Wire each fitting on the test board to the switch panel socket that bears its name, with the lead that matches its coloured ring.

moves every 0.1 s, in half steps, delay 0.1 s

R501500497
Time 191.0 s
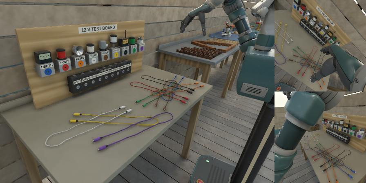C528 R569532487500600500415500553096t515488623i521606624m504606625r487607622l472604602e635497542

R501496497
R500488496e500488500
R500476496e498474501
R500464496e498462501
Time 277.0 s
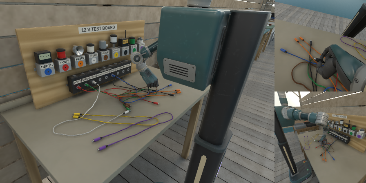C528 R527622512515588546573522435001t518535606i519557607m507546562r490544556l478542550e565532516

R459494522506448508500
R460494524506450511500e488484502
R459494525506450511500
R459494525503448510500
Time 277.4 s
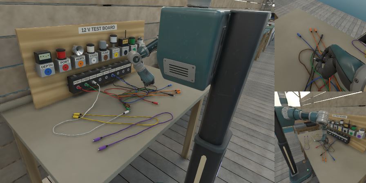C528 R517621518491586550590529467001t518535606i519557607m507546562r490544556l478542550e561530516

R459494525502448509500
R458492528503450510500
R458492528502450512500
R458494528500448510500
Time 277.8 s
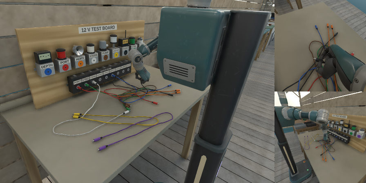C528 R508620523470584544594535498001t518535606i519557607m507546562r490544556l478542550e561527516

R458494528499448508500
R458494531497450510500
R458494531496450511500e518486501
R456496532497448510500
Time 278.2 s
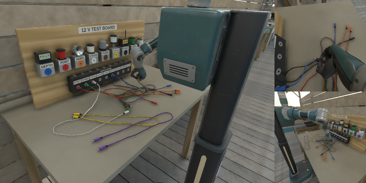C528 R497620530448582525584542535001t518535606i519557607m507546562r490544556l478542550e565525516

R456498532496448508500t502516491i504484490
R458502534493448508500t502519488i504482487
R451506539493454508500t503522486i505479485
R442512543497466505500t503524483i505477482
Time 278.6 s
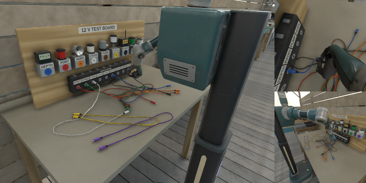C528 R487620536439579499562549561000t518536606i519557607m507546562r490544556l478542550e568524517

R443516540498480504500t504527480i506475479
R454516532t504529478i507473477e449512497
R474510518i507473476
R489502506t504525482i506475480
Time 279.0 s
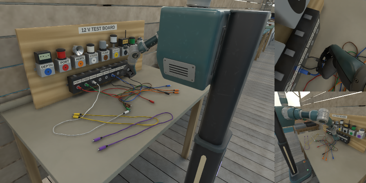C528 R476623544438577490553551568000t518536606i518557607m507546562r490544556l478542550e559526516

Rt503521485i505478483m500500498r500501498l500501499
Rt502518489i504481487m500501498
Rt502514492i503485490
Rt502513492m500500501r499500500
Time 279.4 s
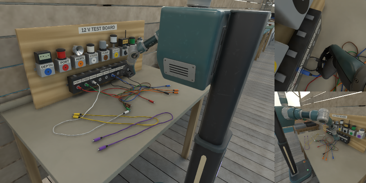C528 R475624544437577491553551567000t518536606i519557608m507546560r490544554l478543549e557526516

hold
R499500498
R493500501502502499500i503486491m500499501r500499501l501499501
R487502503502504499500
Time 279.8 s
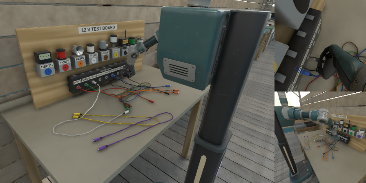C528 R475624545438578491553551567001t518535606i519556607m507546561r489544555l478543549e557526516

R485502504502506499500
R488500504
R489498506502504499500
R491498505
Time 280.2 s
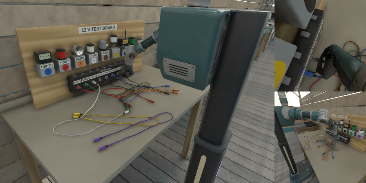C528 R472624546438578493556550566000t518535606i519556607m507545562r490543556l478542550e554527515

R492498503
R494498502
R496498501
R497496500501502502500
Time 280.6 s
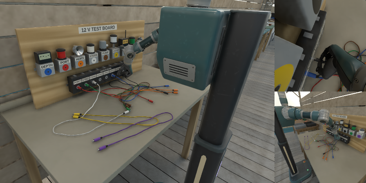C528 R471624547438578494557550566000t518535606i519556607m507545562r490543556l478542550e552528515

R496494501502504503500t503517491i504483489
R497494502504506505500t503520488i505481486
R498496501505506506500t503517490i504483489
R498494501507506505500t503520488i505481486
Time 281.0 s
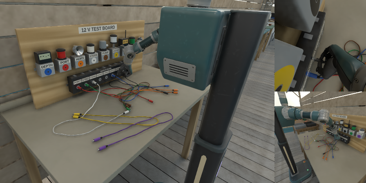C528 R470624548436577497557550565000t518535606i519556607m507545562r490543556l478542550e551528515

Rt504523485i505478484
Rt504526482i506476481
Rt505528479i507474478
Rt505529478i507473476
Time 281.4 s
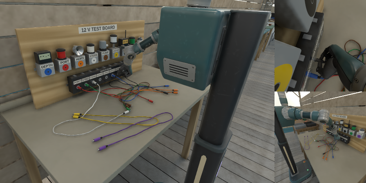C528 R470624548435576500558549565000t518536606i519557607m507545562r490543556l478542550e552528515

R500494500500502500500
R500492500
R498490501499502498500
R495490504
R491490505
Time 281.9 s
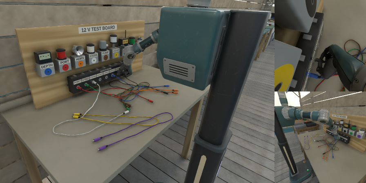C528 R470623548436577500559549564000t517536606i518557608m507545562r490543556l478542550e552528515

R488490504
R487490506
R485488507
R485488507
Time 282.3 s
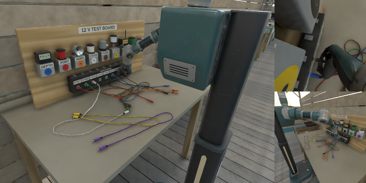C528 R469623549436577500560549563000t516537606i518558608m507545562r490543556l478542550e550528515

R484488505
R485488507
R485488507
Rt507527478i508470476
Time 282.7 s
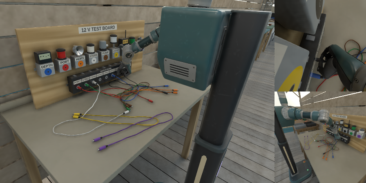C528 R468623549436577500560549563000t516538605i518559608m507545562r490543556l478542550e549528514

hold
R488490504
R494492502
R500494500
R506496498
